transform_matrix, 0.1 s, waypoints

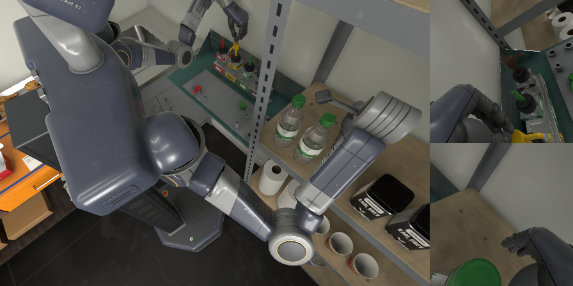R 493 -356 1230, 0 0 -100, 94 34 0, 96, tips 15 -12 123, 21 106 124, 4 106 125, -13 107 122, -28 104 102. L 597 246 1138, -1 0 -100, -45 89 1, 0, tips 15 -43 124, 24 -50 125, 5 -49 124, -10 -43 56, -22 -42 51. Base. Camera 59 -432 1744, 23 43 -87, 82 -57 -7
right matrix: -0.336 0.942 -0.004 0.493 0.942 0.336 -0.001 -0.356 0.001 -0.004 -1.000 1.230; gripper: 0.096; thumb: 0.015 -0.012 0.123; index: 0.021 0.106 0.124; middle: 0.004 0.106 0.125; ring: -0.013 0.107 0.122; little: -0.028 0.104 0.102
left matrix: -0.895 -0.447 -0.005 0.597 -0.447 0.895 0.003 0.246 0.003 0.005 -1.000 1.138; gripper: 0.000; thumb: 0.015 -0.043 0.124; index: 0.024 -0.050 0.125; middle: 0.005 -0.049 0.124; ring: -0.010 -0.043 0.056; little: -0.022 -0.042 0.051
base: 0.000 0.000 0.000

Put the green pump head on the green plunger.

right matrix: -0.331 0.944 -0.004 0.493 0.944 0.331 -0.001 -0.357 0.000 -0.004 -1.000 1.230
left matrix: -0.895 -0.447 -0.016 0.598 -0.447 0.895 0.005 0.247 0.012 0.011 -1.000 1.137; gripper: 0.001; thumb: 0.015 -0.045 0.123; index: 0.024 -0.049 0.125; middle: 0.006 -0.048 0.124; ring: -0.010 -0.044 0.055; little: -0.021 -0.041 0.051
